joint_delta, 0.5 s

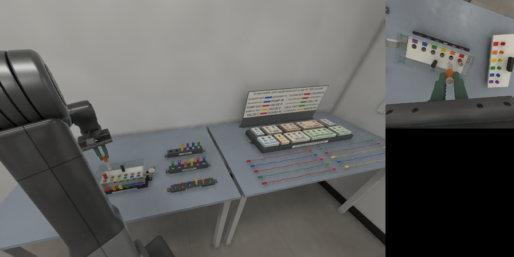R joints 2 26 86 0 69 6, 517 -78 219, 0 0 -100, 13 99 -1, 13. Torso joints 431. Base. Camera -103 -59 691, 62 -55 -56, -67 -74 0

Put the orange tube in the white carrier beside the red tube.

R495536539502425504495 B500500500
